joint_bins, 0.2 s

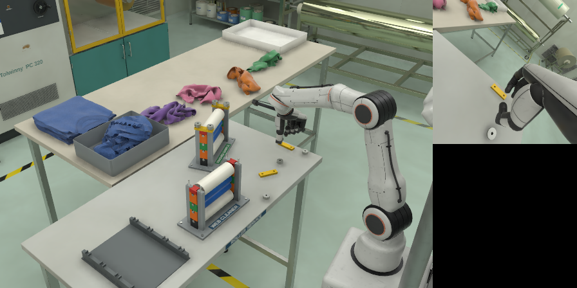R joints 23 15 99 -58 66 68, 565 -332 69, 1 2 -100, 2 -100 -1, 17, tips 24 40 154, 24 93 156, 9 61 105, -14 57 94, -31 56 85. Torso joints 388. Base. Camera -46 1205 1103, 44 -71 -54, -85 -53 0

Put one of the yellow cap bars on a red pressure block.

134 145 112 121 146 142 31 128 128 128 128 128 128 128 128 128 128 128 128 128 128 128 128 128 128 128
